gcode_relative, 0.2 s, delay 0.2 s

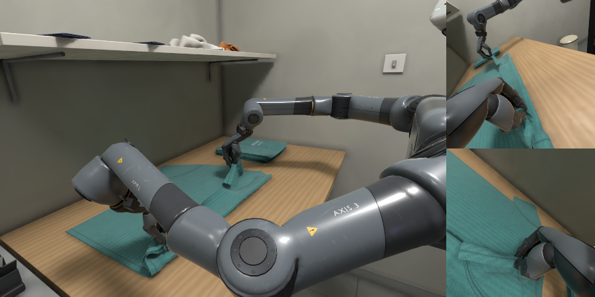R 680 -141 882, -14 0 -99, 99 3 -14, 0, tips 17 42 122, 24 57 124, 6 56 124, -13 51 121. L 590 320 860, -14 -1 -99, -3 100 0, 0, tips 16 -42 121, 24 -56 124, 6 -57 124, -13 -50 121. Base. Camera 164 647 1251, 56 -77 -31, -82 -57 -3

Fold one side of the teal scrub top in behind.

T1 G91 G1 X-10.5 Y19.5 Z0.1 A0.0 B-0.1 C1.9 S0.0
T2 G91 G1 X-23.4 Y16.7 Z1.0 A0.0 B0.4 C1.8 S0.0
M100 (base) 13.9 -0.2 -1.8
